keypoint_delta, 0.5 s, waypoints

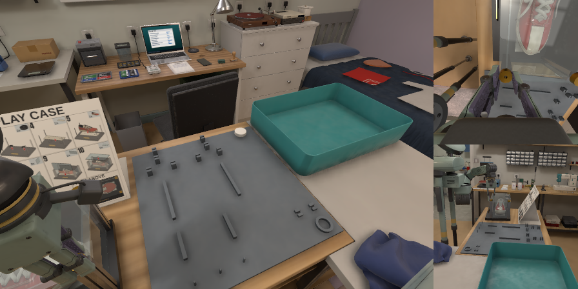R -220 341 119, 1 100 0, -49 0 87, 24. Base. Head -29 41. Camera 534, 0 66 75, 100 0 0

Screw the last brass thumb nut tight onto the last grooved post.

R500499499457500510539500493 B500500500
